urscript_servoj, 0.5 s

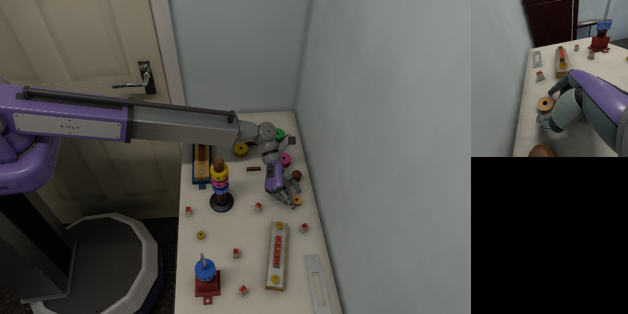R joints -1 72 294 -59 -71 160, 857 -163 18, 61 -38 -70, -53 -85 0, 28, tips 15 15 122, 15 80 123, 6 36 87, -9 31 78, -18 32 70. Torso joints 710. Base. Camera 590 -755 982, 8 63 -77, 99 -15 -2
servoj([-0.0177, 1.2529, 0.294, -1.0379, -1.2478, 2.7886])
rq_move(178)
set_thumb([0.015, 0.015, 0.122])
set_index([0.015, 0.080, 0.123])
set_middle([0.006, 0.036, 0.087])
set_ring([-0.009, 0.031, 0.078])
set_little([-0.018, 0.032, 0.070])
set_torso([0.710])
set_base([0.000, 0.000, 0.0000])

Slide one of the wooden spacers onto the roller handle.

servoj([-0.0135, 1.2484, 0.299, -1.0390, -1.2414, 2.7906])
rq_move(199)
set_thumb([0.015, 0.023, 0.122])
set_index([0.015, 0.076, 0.123])
set_ring([-0.009, 0.031, 0.077])
set_little([-0.018, 0.033, 0.070])
